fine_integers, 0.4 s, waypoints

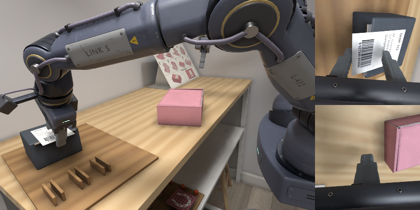R 439 -252 162, 9 29 -95, -16 95 27, 0. L 656 410 93, 49 -19 -85, 80 -29 53, 50. Base. Camera 227 693 303, 42 -85 -33, -91 -42 -6
43899,-25210,16194,-2278,29899,4315,0,65551,41002,9314,21732,15153,4262,4975,0,0,0

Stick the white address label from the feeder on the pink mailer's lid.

43898,-25218,16186,-2279,29898,4329,3,65400,41044,11017,21729,15166,4269,3475,6,-3,0
